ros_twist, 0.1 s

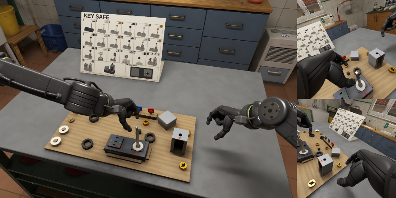R 508 -269 142, -17 37 -91, 91 42 0, 30, tips 13 10 105, 13 69 105, 6 36 62, -8 34 56, -18 33 50. L 471 -24 149, -6 -39 -92, -99 12 1, 27, tips 12 -12 104, 13 -67 105, 5 -36 62, -8 -34 55, -18 -32 50. Base. Camera 82 -174 638, 70 18 -69, 24 -97 -1

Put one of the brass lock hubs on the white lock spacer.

right_twist: {linear: {x: 0.000, y: 0.000, z: 0.000}, angular: {x: 0.00, y: 0.00, z: 0.00}}
right_gripper: {position: 0.029}
right_thumb: {thumb_x: 0.000, thumb_y: 0.000, thumb_z: 0.000}
right_index: {index_x: 0.000, index_y: 0.000, index_z: 0.000}
right_middle: {middle_x: 0.000, middle_y: 0.000, middle_z: 0.000}
right_ring: {ring_x: 0.000, ring_y: 0.000, ring_z: 0.000}
right_little: {little_x: 0.000, little_y: 0.000, little_z: 0.000}
left_twist: {linear: {x: 0.119, y: 0.097, z: -0.189}, angular: {x: -0.07, y: 0.04, z: -0.74}}
left_gripper: {position: 0.028}
left_thumb: {thumb_x: 0.000, thumb_y: 0.000, thumb_z: 0.000}
left_index: {index_x: 0.000, index_y: 0.000, index_z: 0.000}
left_middle: {middle_x: 0.000, middle_y: 0.000, middle_z: 0.000}
left_ring: {ring_x: 0.000, ring_y: 0.000, ring_z: 0.000}
left_little: {little_x: 0.000, little_y: 0.000, little_z: 0.000}
cmd_vel: {linear: {x: 0.000, y: 0.000}, angular: {z: 0.00}}
